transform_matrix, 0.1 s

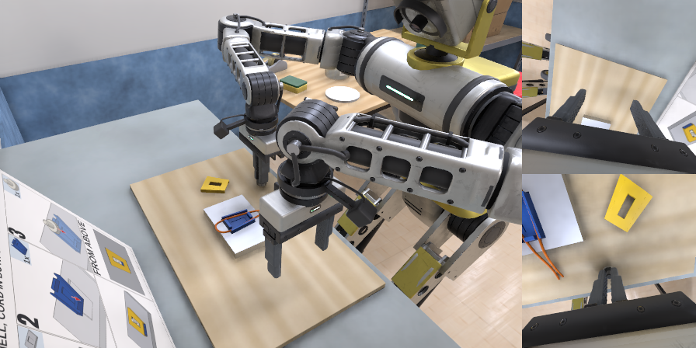R 362 -111 36, 0 0 -100, 8 -100 0, 8. L 447 185 118, 0 0 -100, 99 15 0, 80. Base. Camera 667 510 555, -35 -72 -60, -90 44 -1
right matrix: 0.997 0.080 0.001 0.362 0.080 -0.997 -0.001 -0.111 0.001 0.001 -1.000 0.036; gripper: 0.008
left matrix: -0.153 0.988 0.001 0.447 0.988 0.153 0.001 0.185 0.001 0.001 -1.000 0.118; gripper: 0.080
base: 0.000 0.000 0.000

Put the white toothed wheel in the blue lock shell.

right matrix: 0.997 0.080 0.000 0.362 0.080 -0.997 0.000 -0.110 0.000 0.001 -1.000 0.044; gripper: 0.000
left matrix: -0.153 0.988 0.001 0.447 0.988 0.153 0.001 0.185 0.001 0.002 -1.000 0.118
